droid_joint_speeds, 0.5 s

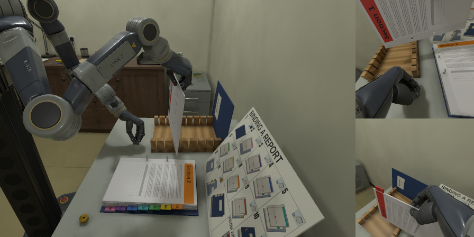R joints 54 48 -59 103 48 -77 37, 539 -186 326, 4 43 -90, 100 -8 0, 0, tips 15 42 123, 20 56 125, 5 55 124, -13 53 121, -27 54 109. L joints 19 16 -84 81 -10 -55 85, 381 -105 50, -7 -39 -92, -99 -6 10, 0, tips 15 -42 124, 22 -51 126, 4 -49 125, -12 -51 122, -28 -53 109. Torso joints 680. Base. Camera 339 -854 561, 26 84 -48, 96 -29 1

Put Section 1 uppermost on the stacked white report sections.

[0.53, 0.03, 0.18, -0.11, 0.46, -0.16, -0.62, 1.00, 0.000, 0.000, 0.000, 0.000, -0.003, -0.001, 0.000, 0.000, 0.000, 0.000, 0.000, 0.000, 0.000, -0.002, 0.000, 0.00, 0.00, 0.00, 0.00, 0.00, 0.00, 0.00, 1.00, 0.000, 0.000, 0.000, 0.000, 0.000, 0.000, 0.000, 0.000, 0.000, 0.000, 0.000, 0.000, 0.000, 0.000, 0.000, 0.000, 0.000, 0.000, 0.000]
